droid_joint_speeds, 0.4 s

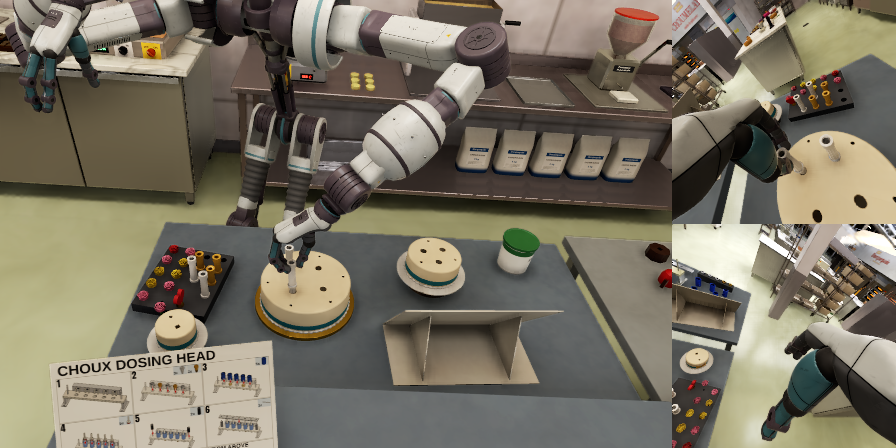R joints 96 41 -46 117 58 -109 56, 678 -148 554, 0 0 -100, 100 0 0, 119, tips 21 -14 152, 30 130 154, 6 130 155. L joints -42 111 32 112 113 -23 -37, 594 344 186, -1 0 -100, -58 82 0, 14, tips 21 -42 153, 30 -77 155, 6 -75 154. Torso joints 493. Base. Camera 1443 704 1021, -76 -23 -61, -35 93 8

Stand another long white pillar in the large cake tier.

[0.00, 0.00, 0.00, -0.01, 0.00, 0.00, 0.00, 0.00, 0.000, 0.000, 0.000, 0.000, 0.000, 0.000, 0.000, 0.000, 0.000, -0.06, 0.00, 0.02, -0.03, 0.03, 0.03, -0.06, 1.00, 0.000, 0.000, 0.000, 0.000, 0.000, 0.000, 0.000, 0.000, 0.000, 0.000, 0.000, 0.000, 0.000]
